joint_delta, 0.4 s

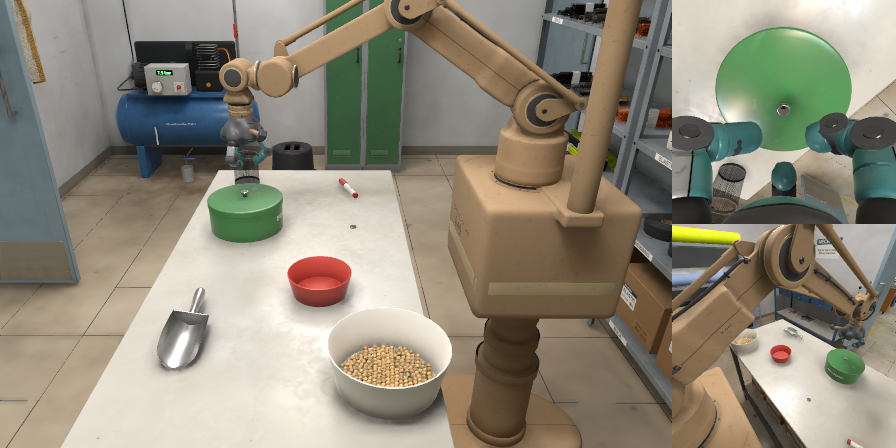R joints 8 56 118 0 90 -17, 720 -103 193, 0 0 -100, 99 14 0, 39, tips 0 -30 110, 26 15 110, -26 15 110. Torso joints 251. Camera 474 1197 663, 1 -89 -45, -100 -1 0

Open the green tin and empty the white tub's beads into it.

R504532518501499496499t500500500i500500500m500500500
